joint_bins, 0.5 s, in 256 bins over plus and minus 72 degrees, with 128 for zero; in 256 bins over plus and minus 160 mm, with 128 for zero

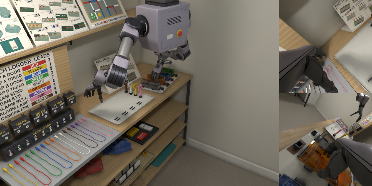R joints 6 22 73 58 -92 -121, 361 -344 50, 12 4 -99, -34 94 0, 50, tips 15 13 124, 23 77 126, 5 77 125, -13 76 121, -34 74 109. L joints -57 48 129 -5 -36 52, 246 377 204, 0 0 -100, -100 0 0, 96, tips 15 12 123, 26 -105 124, 5 -106 125, -16 -106 122, -40 -102 103. Torso joints 793. Base. Camera -1051 1169 1060, 65 -59 -49, -68 -73 -2

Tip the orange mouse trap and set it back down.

129 128 127 127 128 127 134 127 113 130 128 136 129 128 133 129 128 130 128 128 129 128 128 128 128 128 128 128 255 128 128 128 128 128 128 128 128 128 128 128 128 128 128 128 128 128 128 128
